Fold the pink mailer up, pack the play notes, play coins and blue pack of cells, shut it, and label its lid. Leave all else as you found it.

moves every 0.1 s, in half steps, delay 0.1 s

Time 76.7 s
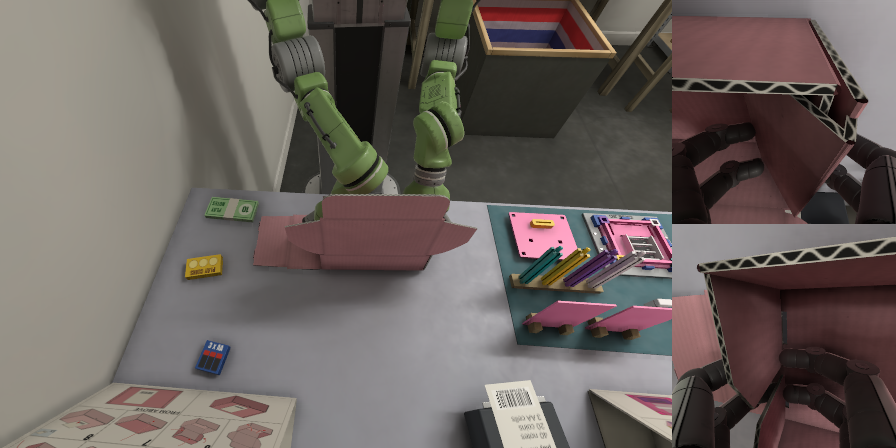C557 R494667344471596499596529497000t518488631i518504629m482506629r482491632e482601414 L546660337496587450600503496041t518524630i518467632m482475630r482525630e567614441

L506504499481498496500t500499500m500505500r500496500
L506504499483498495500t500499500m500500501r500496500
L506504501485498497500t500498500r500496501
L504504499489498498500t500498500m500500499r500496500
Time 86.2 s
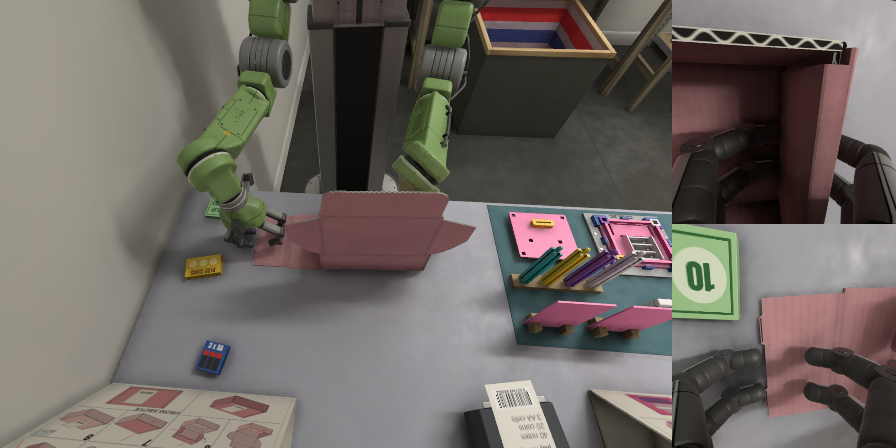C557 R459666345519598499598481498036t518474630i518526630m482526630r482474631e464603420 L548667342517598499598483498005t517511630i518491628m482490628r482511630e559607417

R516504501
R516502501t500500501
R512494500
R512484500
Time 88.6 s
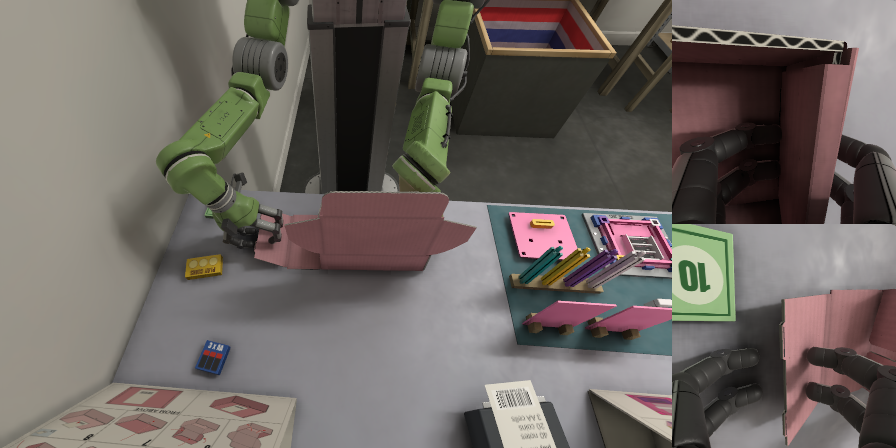C557 R459664345535594499594465497040t518471631i518528631m482528631r482472630e462603419 L548667342517598499598483498005t517512630i518491628m482490628r482511630e559607417

R504500499
R520504498
R538506498
R555504497
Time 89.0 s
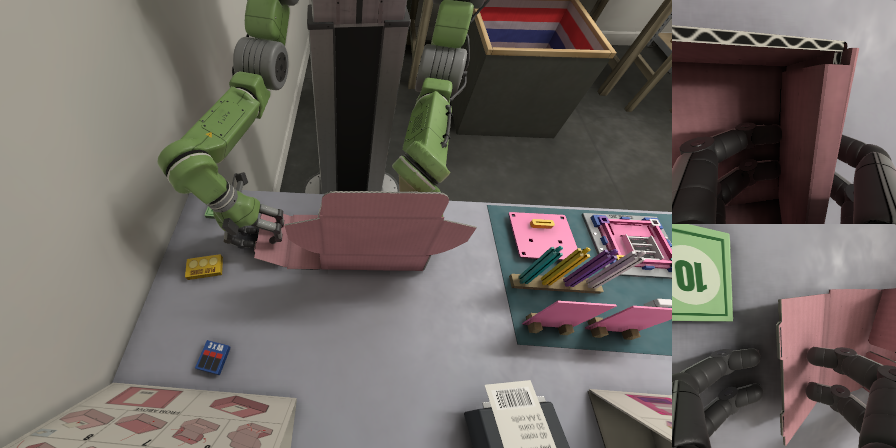C557 R461664345534594499594466497039t518472630i518528631m482528631r482472630e462603419 L548667342517598499598483498005t517512630i518491628m482490628r482511630e559607416

R561500498500500502500
R556500497500500512500
R547498499501502524500
R534492497501500536500
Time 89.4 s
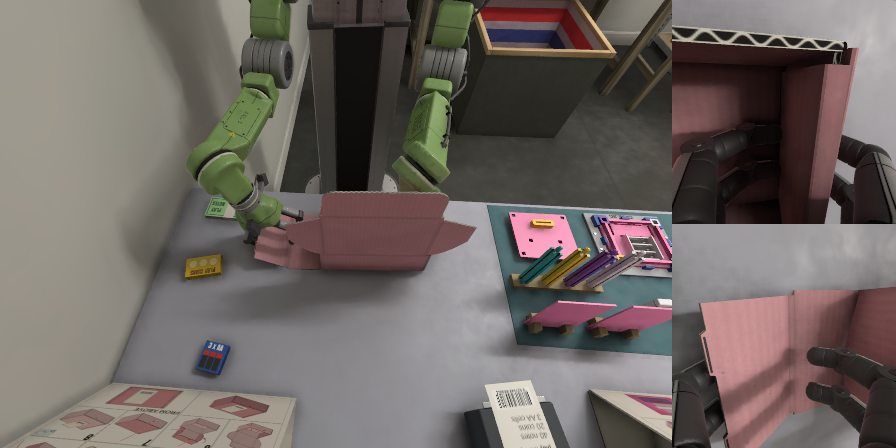C557 R472665345531595499595469497040t518472630i518528631m482528631r482472630e466604421 L548667342517598499598483498005t517512630i518491628m482490628r482511630e559607416

R526486499501500545500r500501500
R524474499501500545500
R526464499502500538500t500502500r500502500e525480491 Le496502501
R530458498502500532500
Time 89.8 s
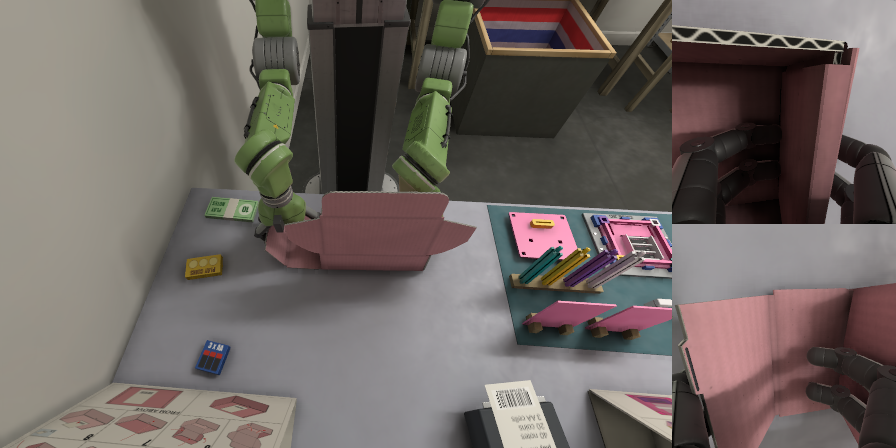C557 R476662345503600499600497497041t518471631i518528631m482528631r482471631e471603422 L548667342517598499598482498005t517512630i518491628m482491628r482511630e559607416

R536456497501500526500r500503500
R546456497502500512500t500503499
R553458498502500498500r500503499
R559464498502500487500r500503499
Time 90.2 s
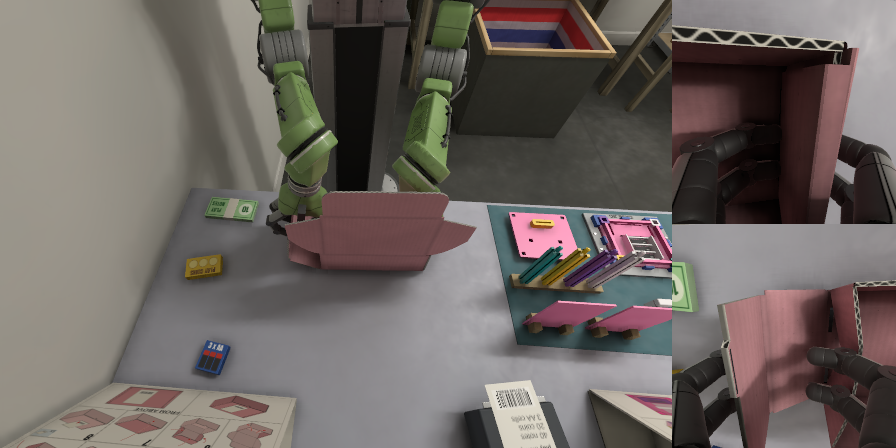C557 R483653345485599500599515497040t518471631i518528631m482528631r482471631e475599419 L548667342517598499598483498005t517512630i518491628m482490628r482511630e559607416

R565470497500500482500
R567480497500500482500
R560488496501500484500t500502500
R538496498
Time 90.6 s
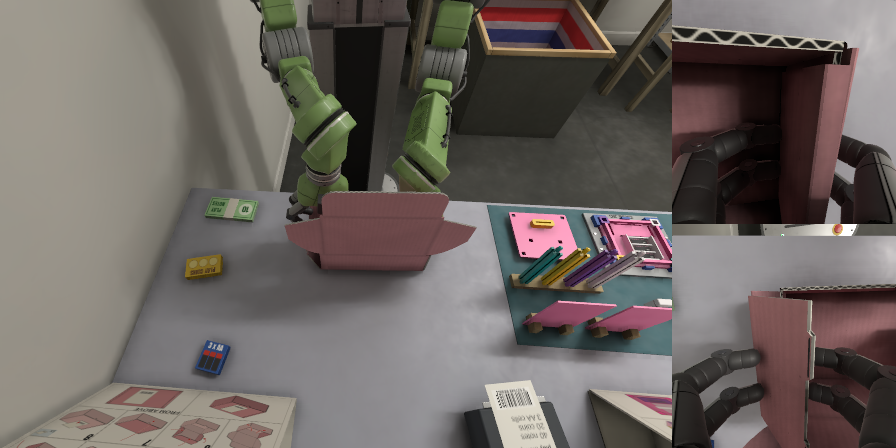C557 R495646344495600499600505497039t518473630i518528631m482528631r482473630e477597417 L548667342517598499598483498005t517512630i518491628m482490628r482511630e559607416

R508498498500500492500
R461492500499500484500r500499500
R419484502498500472500
R396486502500500467500
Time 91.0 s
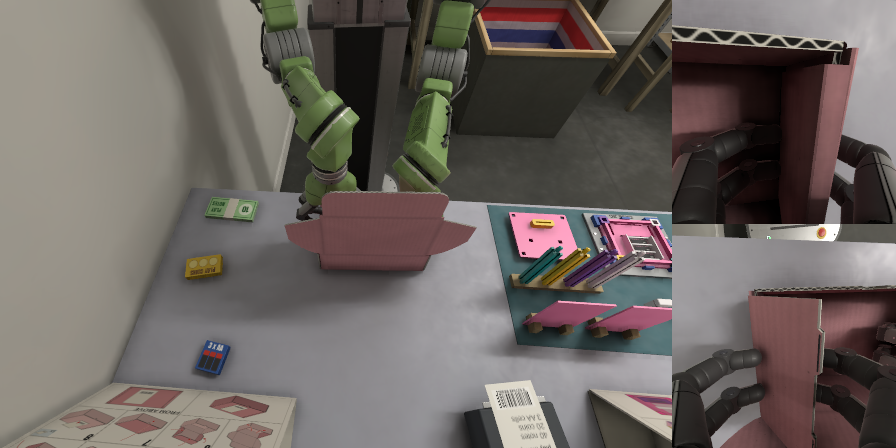C557 R498645344503600499600497497038t518474630i518528631m482528631r482474630e476598417 L548667342517598499598483498005t517512630i518491628m482490628r482511630e559607416

R393492503500500467500t500499500
R394486503500500467500
R398478502500500467500
R400482502500500469500
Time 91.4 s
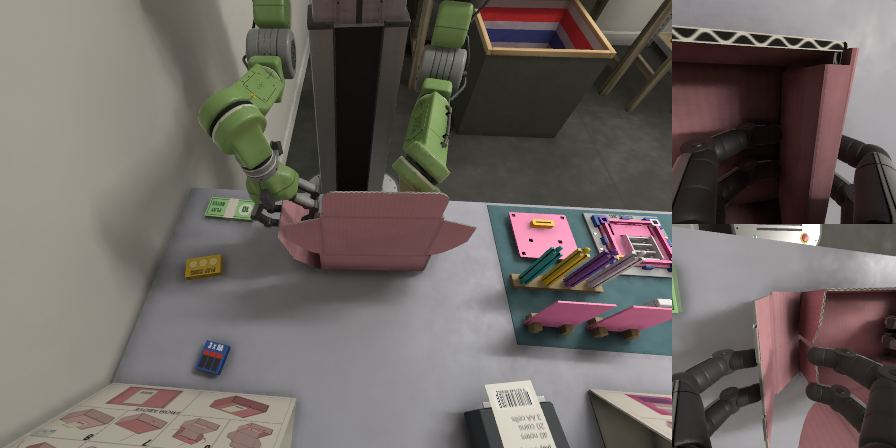C557 R477642345527596499596473497039t518473630i518528631m482528631r482473630e467598420 L548667342517598499598483498005t517512630i518491628m482490628r482511630e559607416

R407502502500500471500
R429534502500500478500
R459560500499500484500
R518556498500500492500
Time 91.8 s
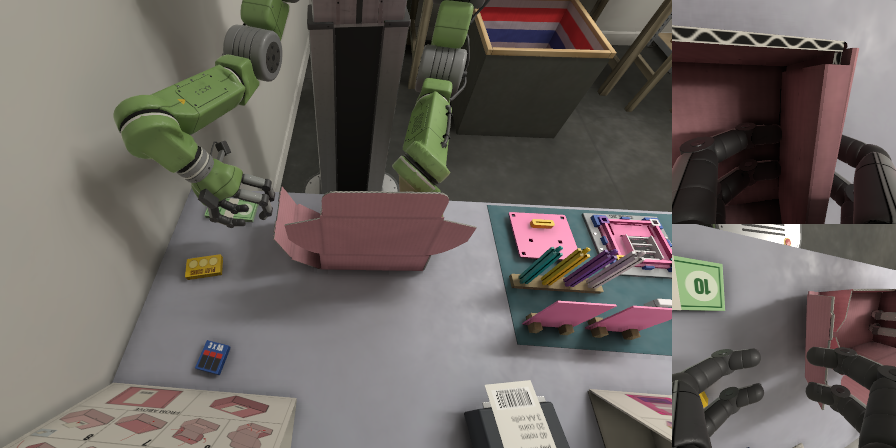C557 R459642345547588498588453497039t518473630i518528631m482528631r482473630e459596417 L548667342517598499598483498005t517512630i518491628m482490628r482511630e559607416

R569534496
R604516498
R609506496
R606502497
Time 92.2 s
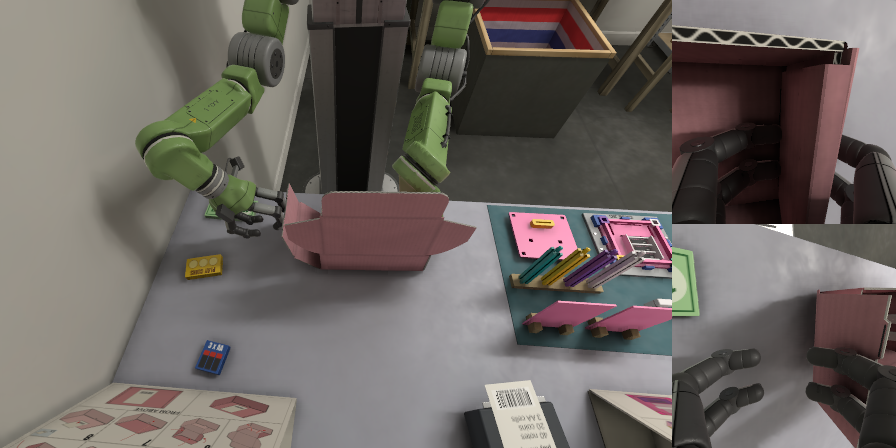C557 R468650345550587499587450497039t518473630i518528631m482528631r482473630e461601418 L548667342517598499598483498005t517512630i518491628m482490628r482511630e559608417

R591500496
R557500499
R522500500
hold
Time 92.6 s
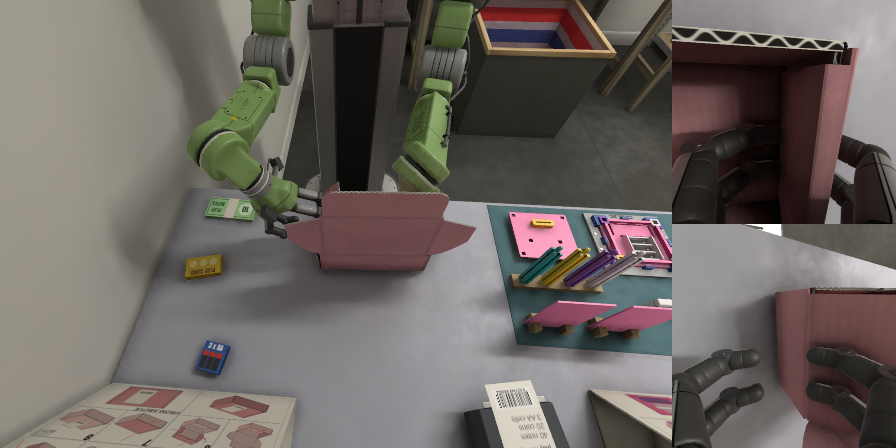C557 R486650345550587499587450497039t518473630i518528631m482528630r482473630e466603421 L548667342517598499598483498005t517512630i518491628m482490628r482511630e559607416

hold
R530502498e506514501 Le496500503
R558504496498500502500e515526501 Le496498501
R560518496496500513500e520522506
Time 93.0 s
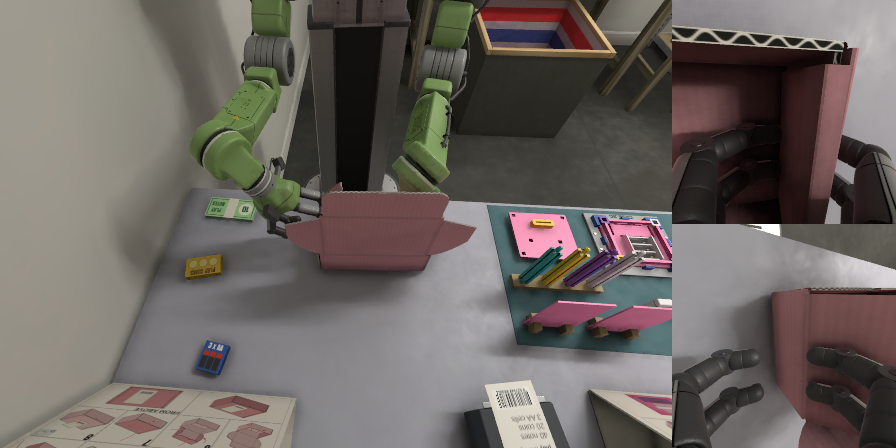C557 R488650344550587498587450497038t518473630i518527630m482527630r482473630e467604421 L548667342518598499598482498005t517512630i518491628m482491628r482511630e559607416

R544536497493502524500i500505503e519514515
R523544493482504534500e519516533 Le496502501
R508538490469504541500i500503502
R502528487461506540500i500501501
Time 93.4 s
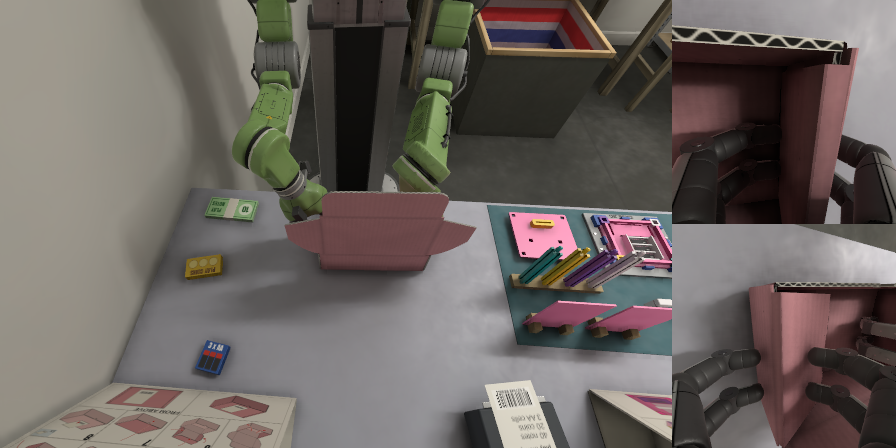C557 R497655343537593492593463499040t518473630i518529630m482528630r482473630e470607424 L548667342517598499598483498005t517512630i518491628m482490628r482511630e559607416

R499518486456508537500i500499501
R499514486454512534500
R497512486453512532500t500503500i500502500m500497500r500502500
R496508491462508522500t500505500i500502500m500495500r500505500
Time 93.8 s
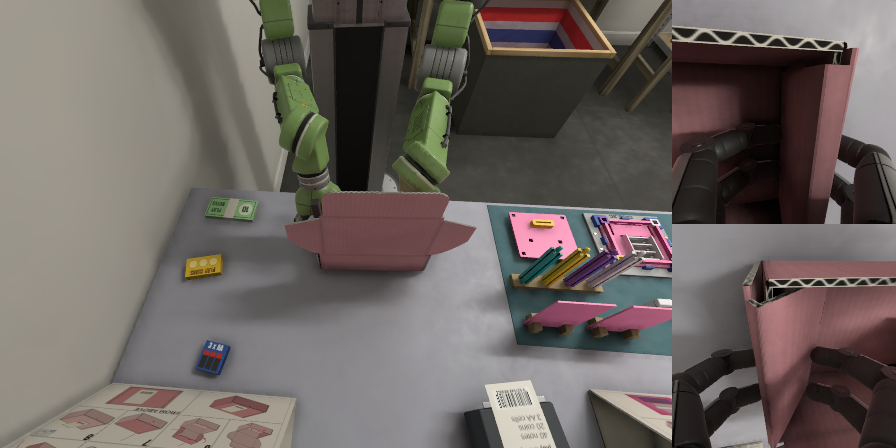C557 R496660340511593464599489500042t518473630i518531632m482528630r482473630e471610436 L548667342517598499598483498005t517512630i518491628m482490628r482511630e559607416

R495504497474504511500
R494502499481504506500m500495500r500505500
R492504500482502504500i500499500m500495500r500505500
R492504500482502504500t500501500m500498500
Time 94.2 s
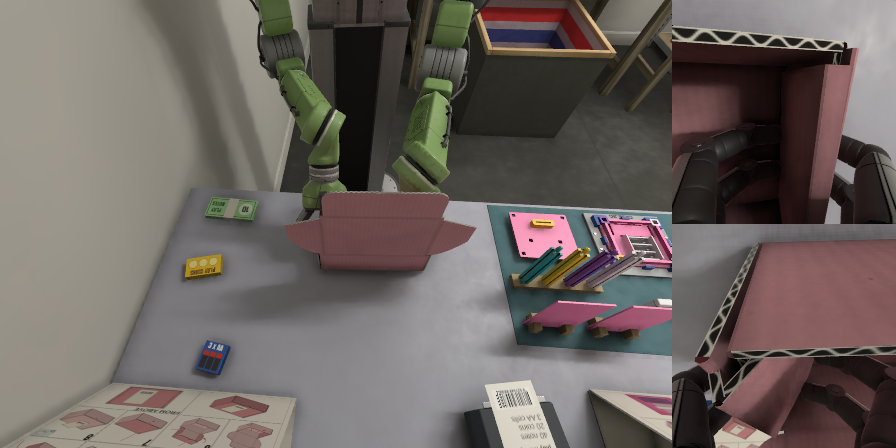C557 R495660338499584446600499497040t518477630i518534631m482523630r482477630e469612444 L548667342517598499598483498005t517512630i518491628m482490628r482511630e559607416

R494504501485502505500t500501500m500501500r500504500
R496504501491502504500t500502500m500500499r500504500
R496504501496502503500t500502500r500504500
Rt500502500r500504500
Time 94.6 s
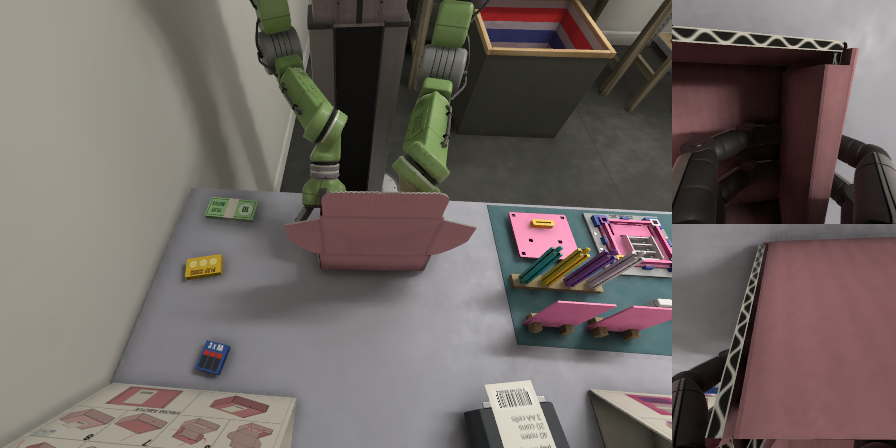C557 R494660338496578437600502496039t518478630i518533631m482523631r482482630e467612449 L548667342517598499598483498005t517512630i518491628m482490628r482511630e559607416

Rt500502500r500504500
R500502498500502502500t500502500r500504500
R498502498t500502500r500499500
R500502498t500502500r500499500
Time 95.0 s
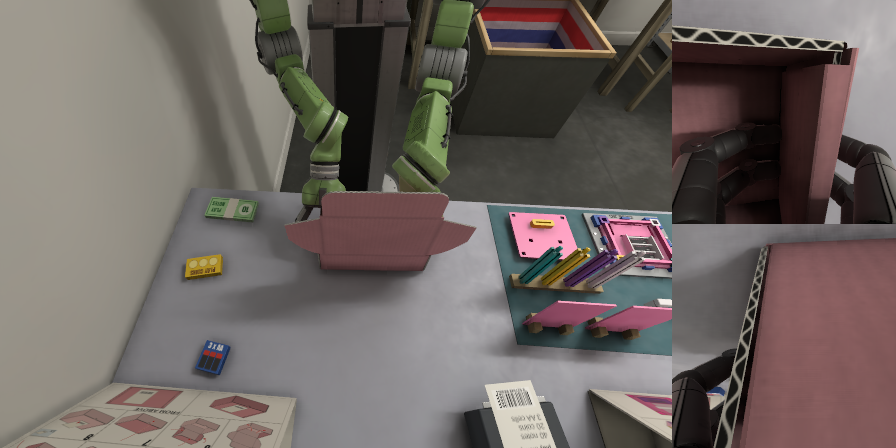C557 R493661338495578437600503495036t518481630i518533631m482524631r482486630e467612449 L548667342517598499598483498005t517512630i518491628m482490628r482511630e559607416

Rt500502500
Rt500502500m500499500
hold
Rt500501500
Rt500501500
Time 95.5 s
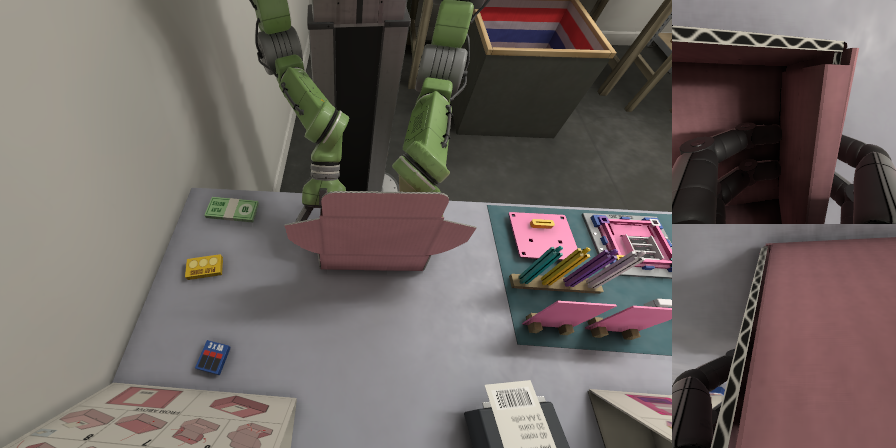C557 R493661338494578437600503494033t518484631i518533631m482524631r482485630e467612448 L548667342517598499598483498005t517512630i518491628m482490628r482511630e559607416

Rt500501500
Rt500501500
Rt500501500
Rt500501500
hold
Rt500498499i500496499m500497499r500503499
Rt500503496i500486496m500488495r500511494
Rt500505496i500484495m500486494r500513493
Rt500507496i500485494m500485493r500514492
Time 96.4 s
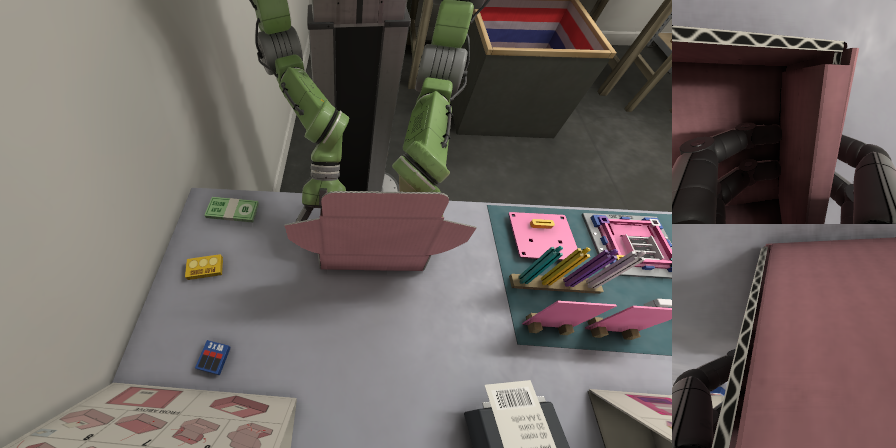C557 R493661338494578437600503494028t518485629i518530630m482521630r482488630e467612448 L548667342517598499598483498005t517512630i518491628m482490628r482511630e559607416

Rt500506497i500487495m500486493r500515491
Rt500507496i500487494m500484491r500517489
Rt500509495i500484492m500481488r500520486
Rt500510494i500483491m500479486r500522484
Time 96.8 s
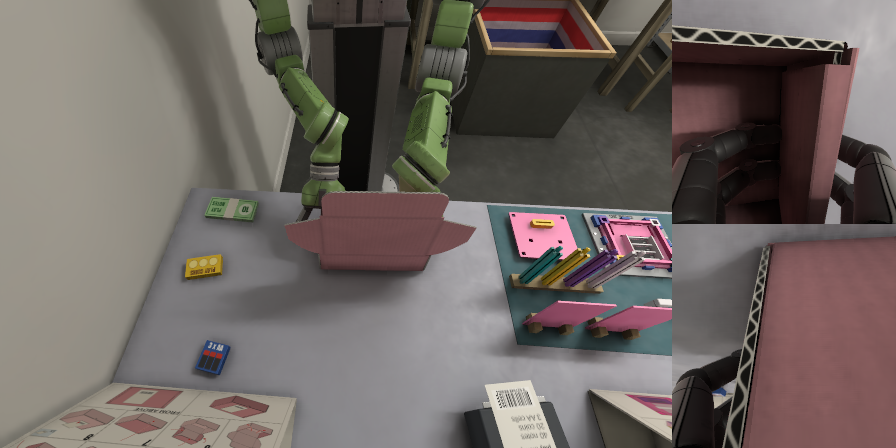C557 R493661338494578437600503494016t518489627i518521628m482517629r482490629e467612448 L548667342517598499598482498005t517512630i518491628m482491628r482511630e559607416

hold
Ri500486492
hold
hold
hold
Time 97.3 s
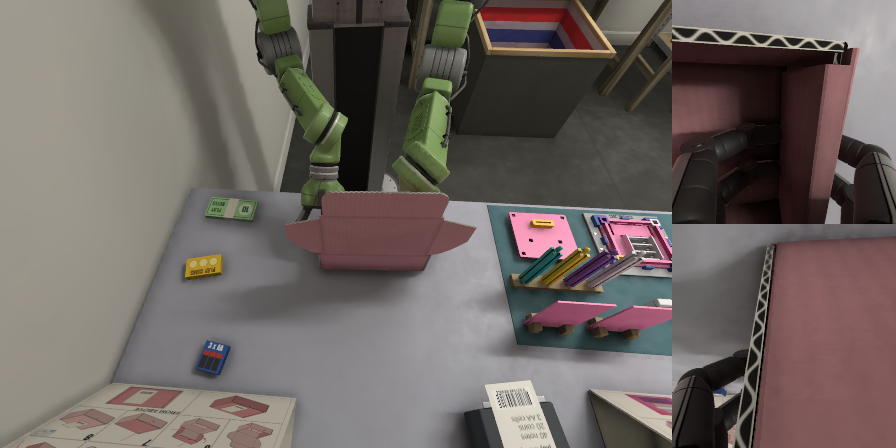C557 R493661338494578437600503494011t518491626i518518628m482515628r482491628e467612448 L548667342517598499598482498005t517512630i518491628m482491628r482511630e559607416

hold
R504506499498502502500t500507496i500489494m500482488r500519486
R504512499499504506500t500505497i500492496m500485490r500516489
R504520501t500504498i500495497m500487492r500514491
R504528501t500502499i500497499m500488493r500513492
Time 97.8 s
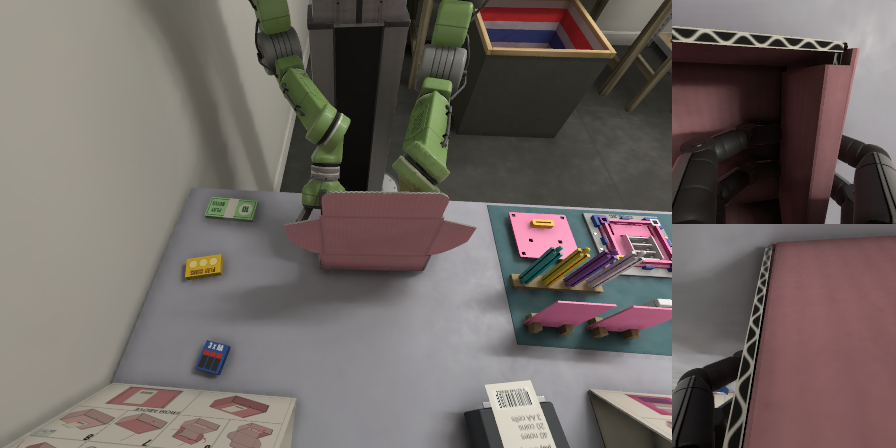C557 R493661338491577437600505493010t518491626i518517627m482515628r482491628e468612448 L548667342518598499598482498005t517512630i518491628m482491628r482511630e559607416

R504534501i500496498m500490495r500512493
R504540501i500498499m500492496r500511494
R505546503t500501500m500493497r500511495
R503550504i500501501m500495498r500511495
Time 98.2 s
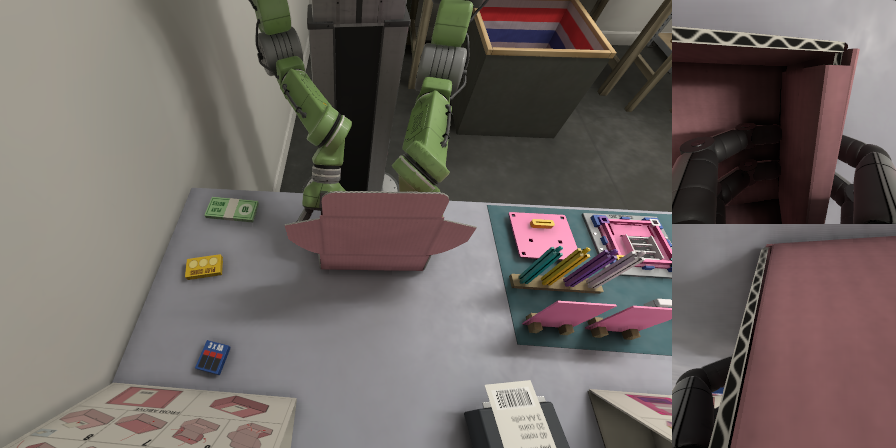C557 R493662338491577437600505492008t518490626i518514625m482512626r482490627e468612447 L548667342518598498598482498005t517512630i518491628m482491628r482511630e559607416

R502548502i500502501r500511495
R500544502
Rm500497499
hold
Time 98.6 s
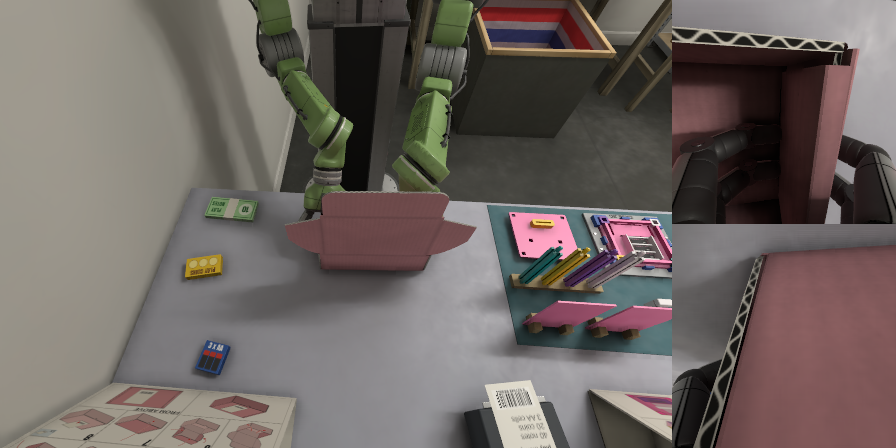C557 R493664338491579439600505492011t518489627i518516626m482511625r482489628e468612446 L548667342518598498598482498005t517512630i518491628m482490628r482511630e559607416

hold
R500530500t500501499m500499499r500506497
R500520500t500500499m500499500r500501500
R500510500t500499500i500501500m500501500r500499500
R500500500t500499500i500502500m500502500r500499500
R500490500t500498500i500503500m500503500r500499500
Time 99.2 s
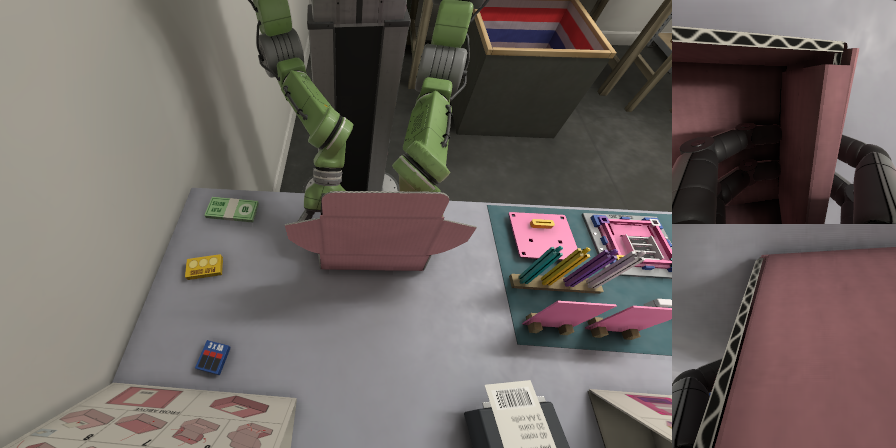C557 R493664338491579440600505492013t518487627i518516626m482511625r482488628e468612446 L548667342517598499598482498005t517512630i518491628m482490628r482511630e559607416

R500484498t500498500i500503500m500504500r500498500
R502486498t500489503i500510502m500510503r500488501
Rt500484503i500516509m500516504r500481501 Lt501487491i500519488m500519488r500479486
Rt500482507i500520516m500519511r500479508 L505514503502500498500t500495498i500507497m500507497r500492497
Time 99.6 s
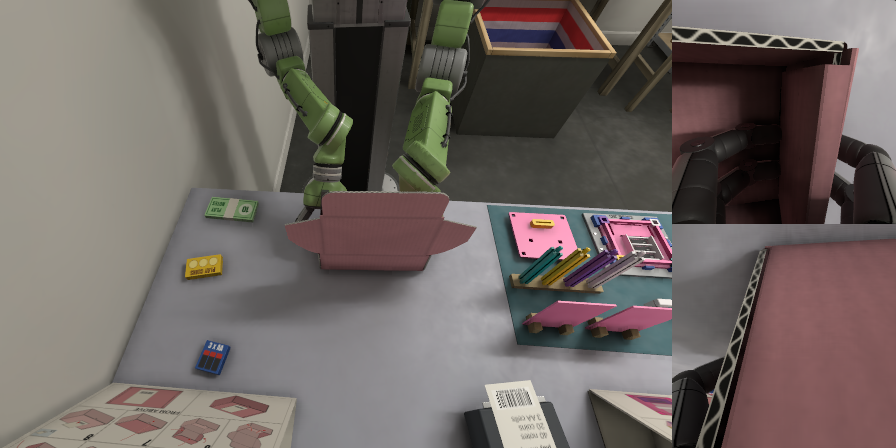C557 R493661338491578438600506493021t518483628i518520627m482516626r482484629e468612447 L548667342518598499598482498005t517512630i518491628m482490628r482511630e559607416

R500498498502500500500t500486509i500512512m500516510r500485509 L505510503503500504500t500501500i500499500m500500501r500499500
R498480500522500498500i500507505 L503508504502500508500t500501500i500499500m500499500r500501500
R498462500542498494500i500501500m500505503 L502504502500500510500t500502500i500498500m500498500r500501500
R502448500551498492500t500499501i500499497 L500498502500500512500t500503500i500497500m500497500r500502500
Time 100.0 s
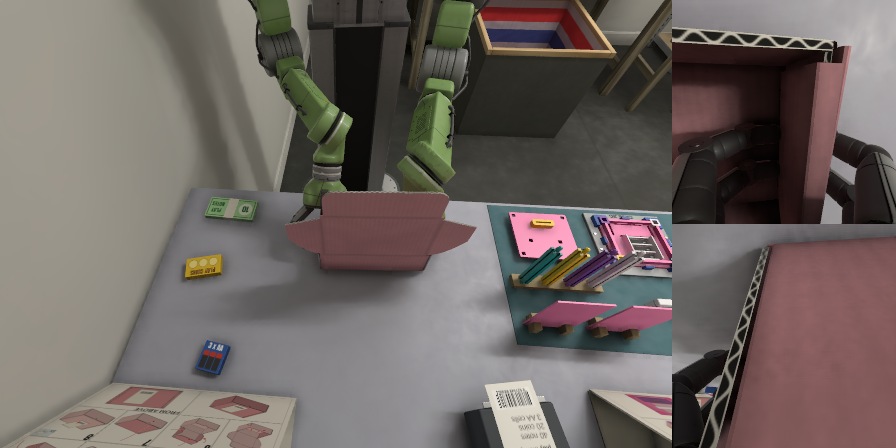C557 R493660339491581442600505493060t518463638i518539641m482536637r482463638e469612446 L548668342514599499599486498007t517513630i518490628m482490629r482512631e560608417

R503446504556498493500i500500499m500502502r500499502 L500492502501502514500t500506501i500493501m500493501r500507500
R501444506556498493500t500494507i500506506m500507508r500494508 L500490502501502514500t500511500i500487501m500487501r500512499
R495444507554494493500t500488508i500512508m500512508r500488508 L500484502499500515500t501515501i500483502m500483501r500516500
R466446515538482496500t500484506i500515505m500515505r500485505 L498452502494500509500t501516505i500481507m500481507r500517506
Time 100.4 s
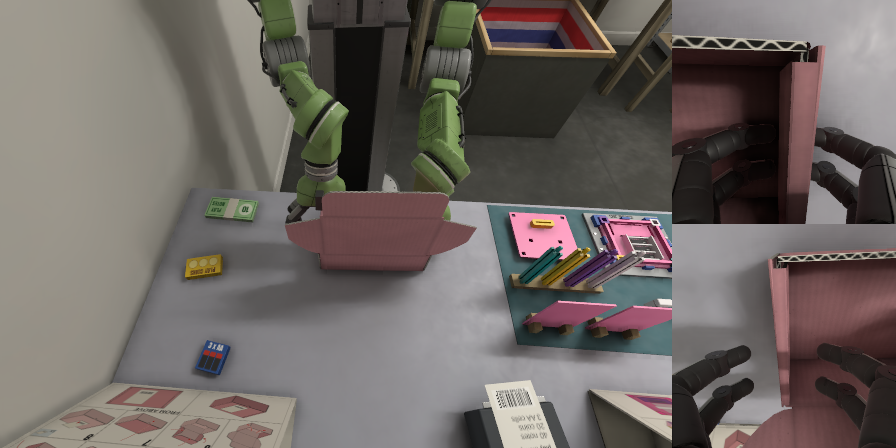C557 R493650340497597474600502496064t518461641i518540641m482540641r482460641e474607428 L548667342504600500600496497021t517520631i518483629m482483629r482519630e562608418

R438446525520470500500t500486502i500513502m500513502r500487502 L500416502489500504500t501504504i500500501m500500501r500499500
R417448535511462502500 L503394504486500501500t500499499i500500499m500500499r500499498
R414446538509458502500i500504500m500504500r500496500 L511394504485500499500t500501498i500497499m500497499r500503499e503494504
R415448535509458504500 L531402504490500500500t500507505i500488509m500488509r500513509e505496495
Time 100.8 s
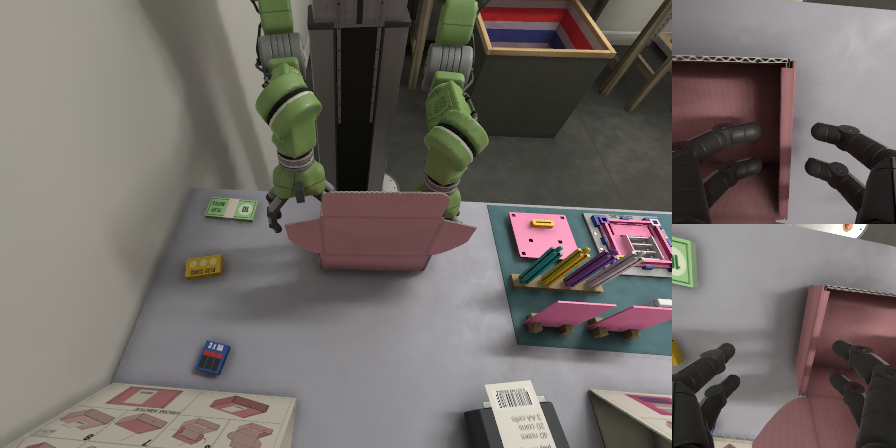C557 R483640344500600492599501514098t518443647i518557647m482557647r482443647e472601422 L548652342499600493600500497041t518530634i518473632m482473632r482527632e563607421

R423452532507462505500e491474504 L549410502t500513513i500484515m500484515r500516515e510486488
R449470520505476503500 L562412502498500500500t500517512i500487511m500487511r500513511
R479488508502490502500 L564414504496500499500t500518507i500483506m500483506r500517506
L564412505t500514502i500486502m500486502r500514502
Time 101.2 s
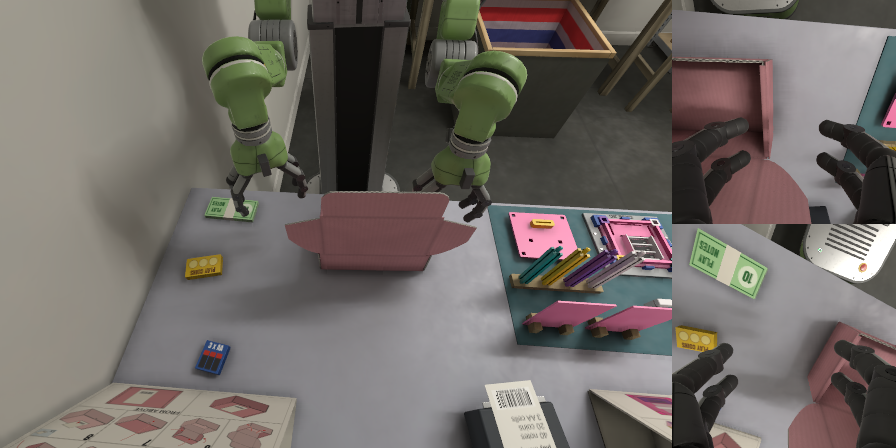C557 R468630350500600495592501538100t518442647i518558647m482558647r482442647e469596425 L557633343499599487600501497072t518544644i518456645m482456645r482544644e565605420

L563410508496500499500
L563410508
R500500502 L558416507496498499500
L538446505
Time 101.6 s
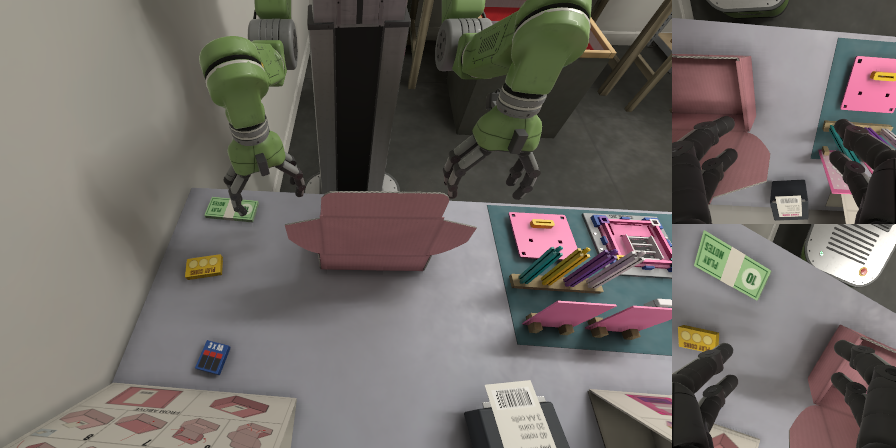C557 R467630350500600496592501539100t518442647i518558647m482558647r482442647e469595425 L570615343499599484600501496099t518557646i518443647m482443647r482557646e569593420

L515478503
hold
hold
hold
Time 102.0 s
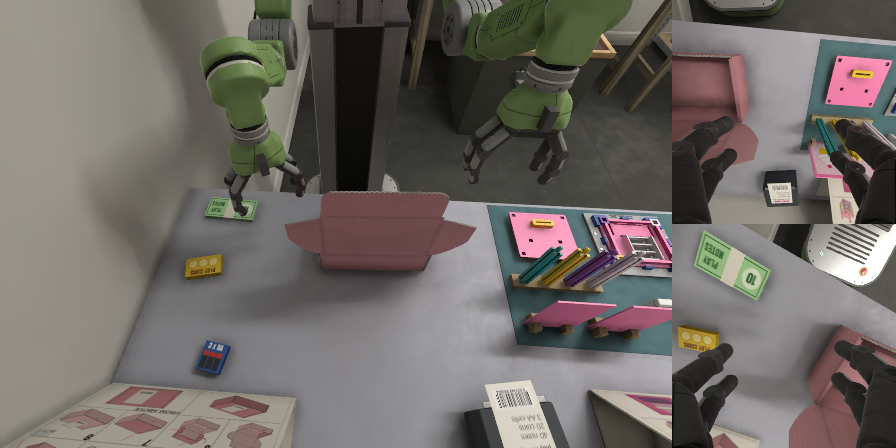C557 R468630350500600496592502539100t518442647i518558647m482558647r482442647e469596424 L575608344499598483600500497099t518558646i518443647m482442647r482558646e570587421

L498498502
R499498504
R499498506 L499498504
hold
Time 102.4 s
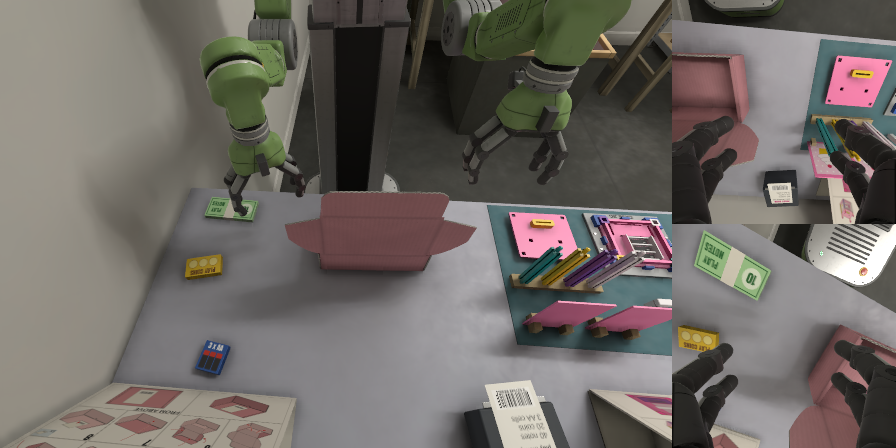C557 R467630350500600496592502539100t518442647i518558647m482558647r482442647e469596425 L574608344500598483600500497099t518558646i518443647m482442647r482558646e570586421

hold
L500498502
hold
Lt500501500i500499500m500499500r500501500
Lt500504501i500496501m500496501r500504501
Lt500510501i500490501m500490501r500510501
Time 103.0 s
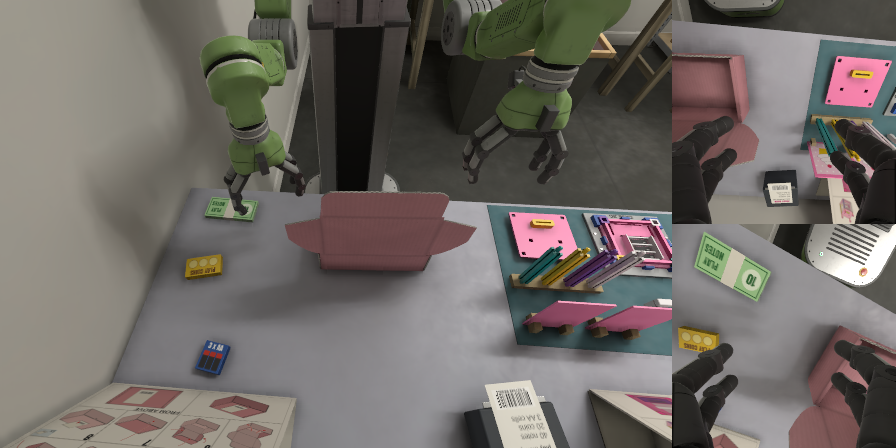C557 R467630351500600496592502539100t518442647i518558647m482558647r482442647e469596425 L574608344500598483600500497100t518558646i518442647m482442647r482558646e570586421

Lt500512500i500487500m500487500r500513500
Lt500511499i500489499m500489499r500511499
hold
Lt500503500i500497500r500503500
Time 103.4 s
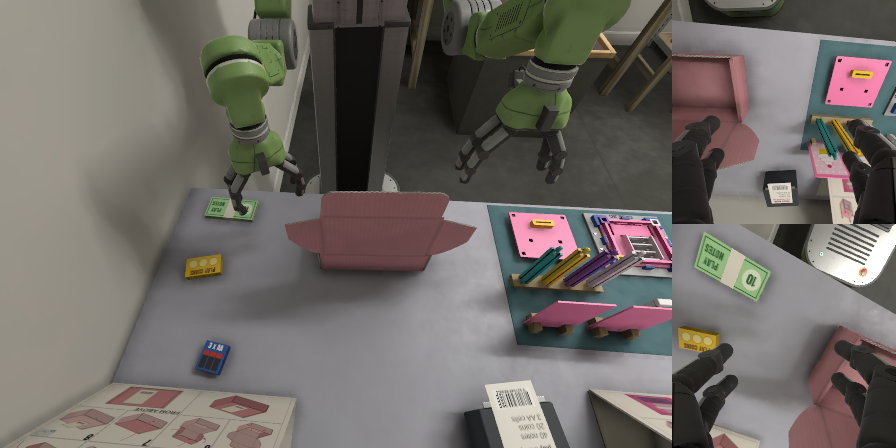C557 R467630351500600496592502539100t518442647i518558647m482558647r482442647e469596425 L574608344500598483600500497126t518572646i518428647m482428647r482572646e570586421

Lm500499500
hold
Rt500499500i500501500m500501500r500499500
Rt500496500i500504500m500504500r500496500
Rt500491501i500510501m500509501r500490501
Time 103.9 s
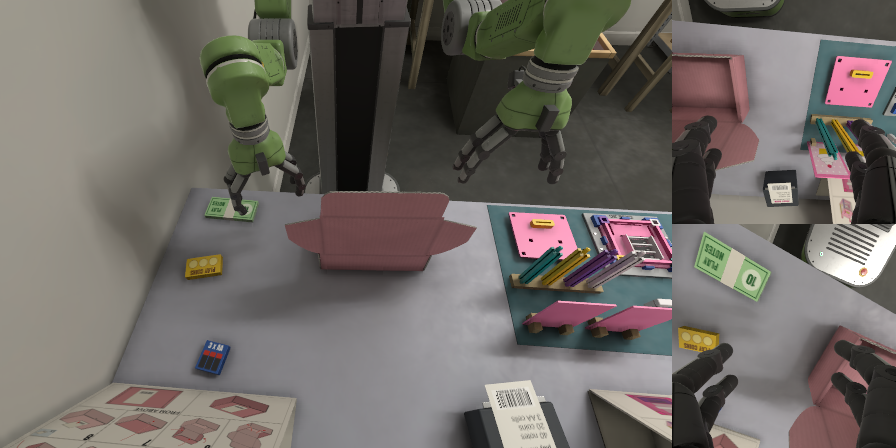C557 R467630351500600496592502539101t518442647i518558647m482558647r482442647e469596425 L574608344500598483600500497126t518574647i518426647m482426646r482574647e570586421

Rt500487500i500513500m500513500r500487500
Rt500492501i500511500m500512500r500489500
Rt500493499i500506499
hold
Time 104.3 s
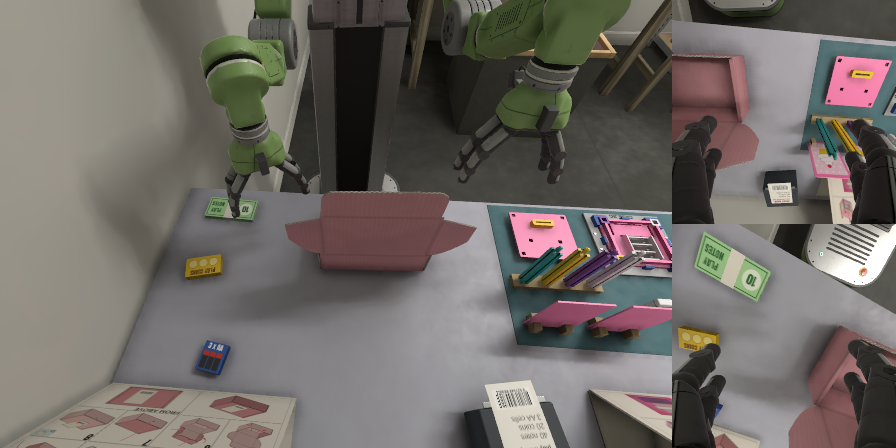C557 R467630351500600496592502539126t518429647i518573647m482573647r482427647e469596425 L574608344500598483600500497126t518574647i518426647m482426646r482574647e570586421

Rr500499500
hold
R489504508502490500500t500506500i500495500m500495500r500504500
R465520521504470499500t500512500i500490500m500489500r500510500e493496516
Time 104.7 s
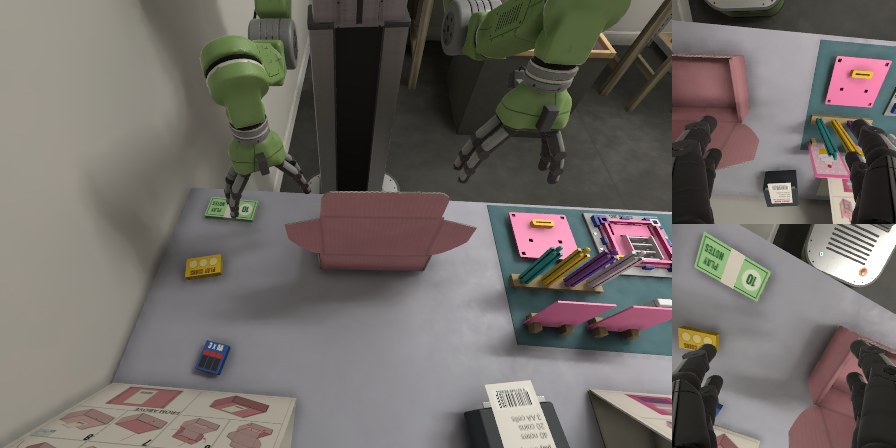C557 R467630351500600496592502540126t518426646i518573646m482574647r482426647e469596425 L574608344500598483600500497126t518574647i518426647m482426646r482574647e570586421

R445536533506450499500t500512500i500488500m500489499r500511499e491496528 Le500502498
R436542539506442499500t500510500i500489500m500490499r500510499
R436542539506440501500t500506500i500488500m500490499r500511499
R436542539504442501500t500505500i500488500m500488500r500512500
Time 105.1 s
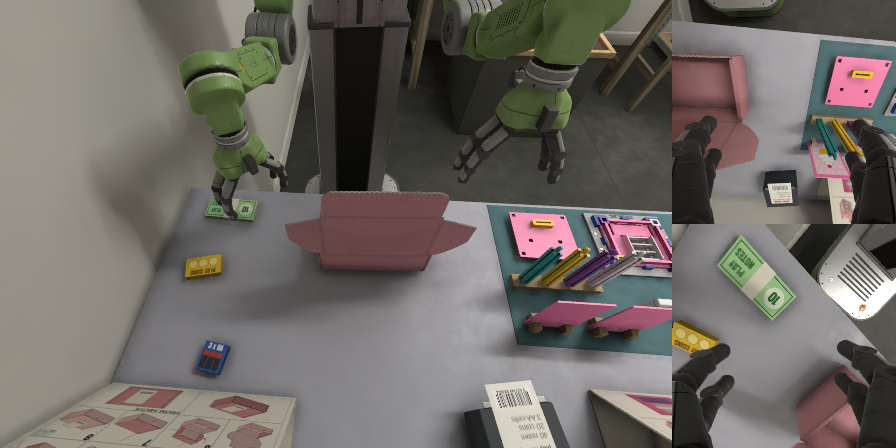C557 R456637357502600501573498568102t518441647i518559647m482560647r482440646e468595430 L574608344500598483600500497126t518574647i518426647m482426646r482574647e570586421

R440542536504444501500t500504500i500489500m500488500r500513500
R447542533504448501500t500506500i500495500m500494500r500506500
R454542527500452500500t500507500i500496500m500495500r500505500
R462544522496460501500t500506500i500499500m500499500r500501500
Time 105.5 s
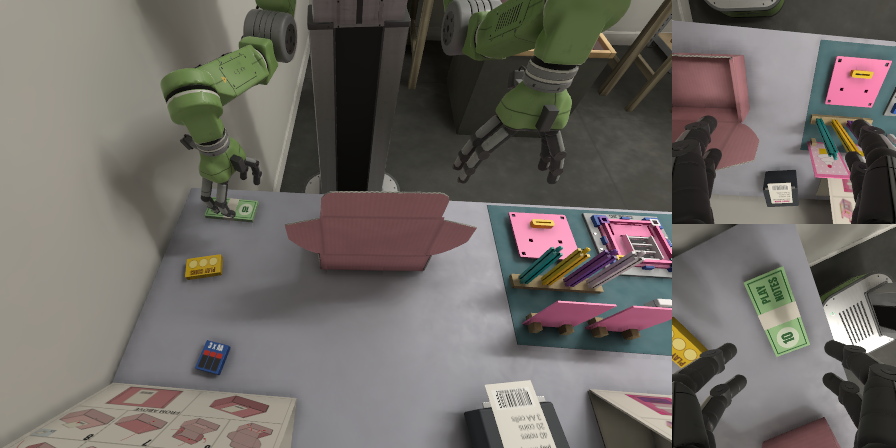C557 R445646364501600504541496591085t518447647i518548647m482548646r482452646e467596434 L574608344500598483600500497126t518574647i518426647m482426646r482574647e570586421

R469542516494466501500t500501500i500491500m500491500r500509500
R473544516494468501500i500499500m500499500r500501500
R476536513494472501500t500503500
R487520509496484501500
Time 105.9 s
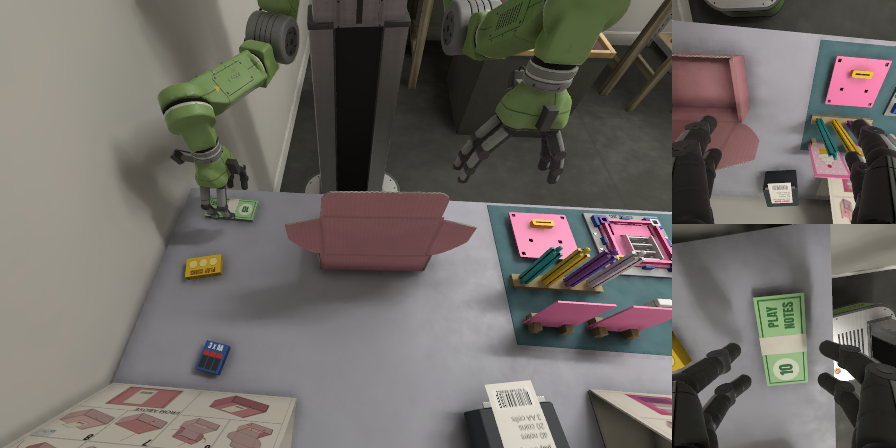C557 R438656367500600501517499599077t518450647i518544647m482544647r482456646e467598437 L574608344500598482600500497126t518574647i518426647m482426646r482574647e570586421

hold
hold
hold
R498512498
